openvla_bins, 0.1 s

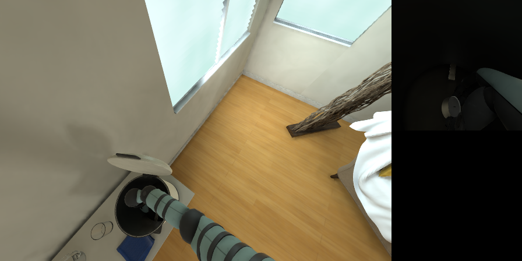R -242 425 801, 37 4 93, -42 90 13, 30, tips 15 24 124, 23 71 126, 5 67 125, -12 62 122, -31 63 109. Base. Camera 1839, 0 -44 -90

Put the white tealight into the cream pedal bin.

127 132 133 123 117 113 41 128 128 128 128 128 128 128 128 128 128 128 128 128 128 128 128 128 128
